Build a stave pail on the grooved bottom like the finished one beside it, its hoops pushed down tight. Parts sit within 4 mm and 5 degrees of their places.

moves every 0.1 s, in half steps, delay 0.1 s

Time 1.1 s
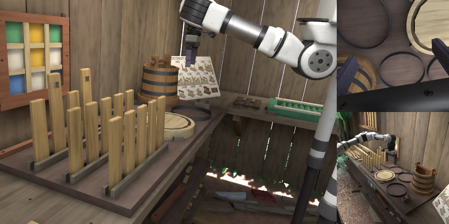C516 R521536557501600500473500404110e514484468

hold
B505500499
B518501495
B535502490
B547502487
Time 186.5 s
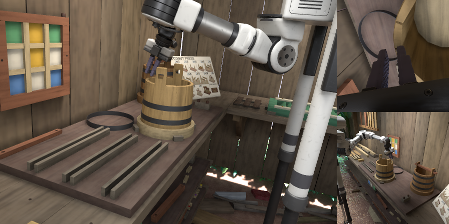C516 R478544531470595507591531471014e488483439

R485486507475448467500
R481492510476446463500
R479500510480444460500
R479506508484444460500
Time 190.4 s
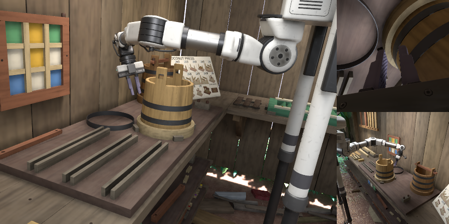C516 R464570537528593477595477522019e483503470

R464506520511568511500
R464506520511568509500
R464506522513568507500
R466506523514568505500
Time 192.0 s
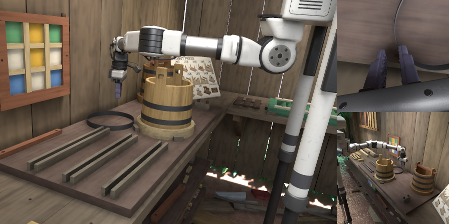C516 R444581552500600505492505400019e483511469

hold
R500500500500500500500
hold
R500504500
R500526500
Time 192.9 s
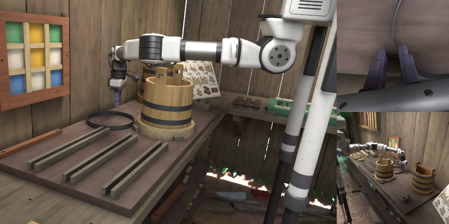C516 R444592552501600505490505401019e484517470

R500536500
R500520500
hold
R500500500
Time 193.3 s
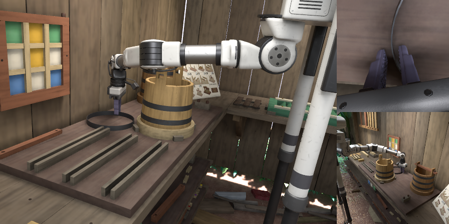C516 R444599552501600505490505401019e484520471

R500500500500500500481
hold
hold
hold
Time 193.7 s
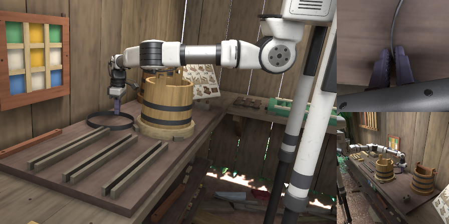C516 R444599552501600505490505401003e484520471

hold
hold
R500480500
R500460498
R501438490
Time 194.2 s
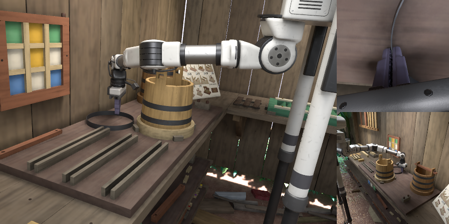C516 R444596552500600506490506401002e484518470

R504428480
R505426468
R508430465
R507438471
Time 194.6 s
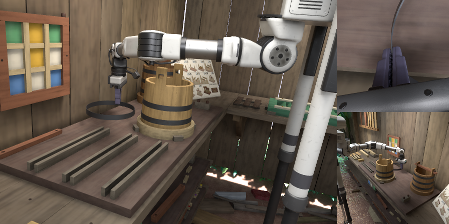C516 R445582547500600506490506401002e482510462

R504444480
R501436492
R502424498
R502410498
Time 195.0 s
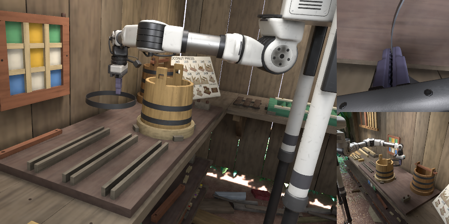C516 R445569544500600506490506401002e482503459

R504404498
R508406497
R513414495
R513428495498496500500
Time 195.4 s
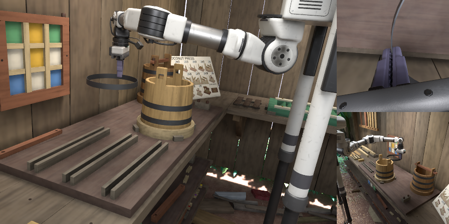C516 R447549544500600506490506401002e484493458

R511444495498492500500
R510456497500482500500
R513460495500472500500
R515456493498464500500
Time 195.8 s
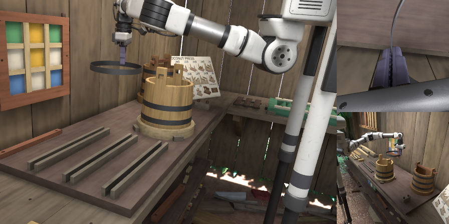C516 R449538543500600506500506400002e485487457

R519452494498460500500
R521452492498456500500
R523456490500454500500
R529466487500454500500
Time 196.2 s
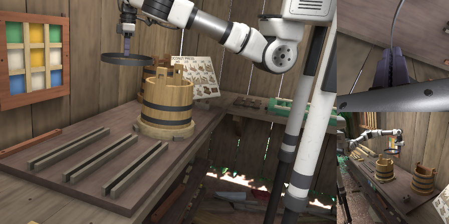C516 R453528541498600505530505405002e487480455

R540476486498456500500
R546488483498456500500
R550496481498456498500e505494472
R550500479500456498500e499508472
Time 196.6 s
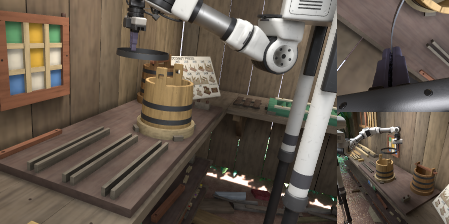C516 R461524538496600504559505419002e489476449

R550502479498456498500e503502472
R548504481498456498500e506492477
R546506483498458498500e504498480
R536510485500462500500e495516485
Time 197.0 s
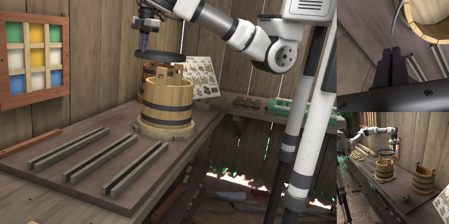C516 R472525534496600503582505442002e490476444

R525514490500468500500e495518489
R515514493500476498500
R508510497498484498500
R504504498
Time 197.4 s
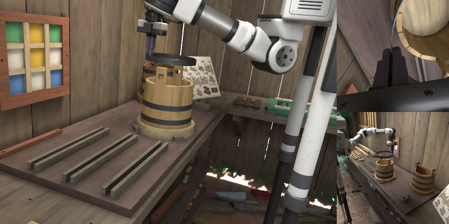C516 R477528532496600502592505461002e489478442

hold
hold
R502514504502504500500
R503532506502506502500
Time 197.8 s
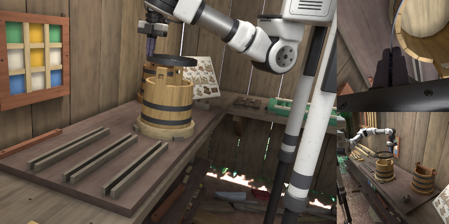C516 R477528532496600502592505462002e489479442

R502550504502504502500
R500558502
R500556500
R500548500
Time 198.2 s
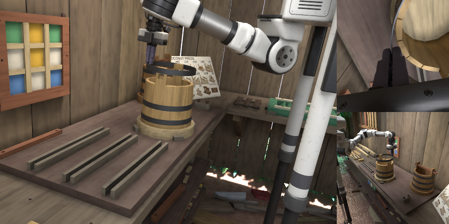C516 R477539533494600503591506460002e487484441

R500534500
R500522500
R498512500500500500500
R498506502
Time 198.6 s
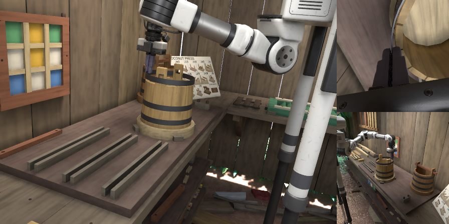C516 R477546533494600503591507460002e487486441

R500504500502500502500
R500506500503500506500
R502510498505500509500
R504508498505500511500
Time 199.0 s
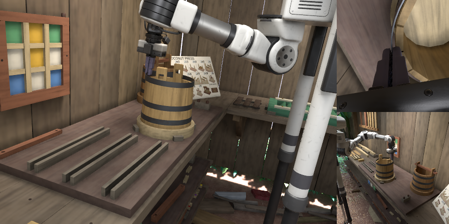C516 R477547533491599505591510460002e487487440

R502506498505500511500
R500502500505500511500
R500502500503500508500
R500500500503500506500
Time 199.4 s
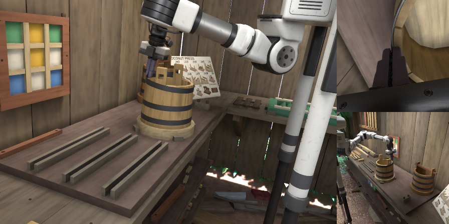C516 R478548533484598508590518460002e487486438

hold
R500498500502500504500
hold
hold
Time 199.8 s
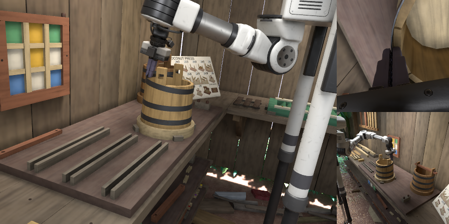C516 R478548533481598509589521461002e488485437

hold
R500500500502500502500
R500500500504500504500
R500500500503500506500
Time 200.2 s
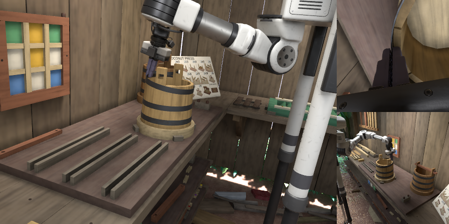C516 R478548533480597510589523461002e488485437

hold
hold
R500502500502500502511
hold
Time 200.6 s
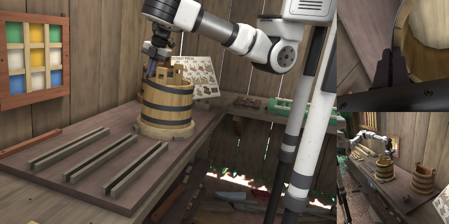C516 R478548533478597511589525461003e488485436

R502502500500500502500
hold
R500500500
hold
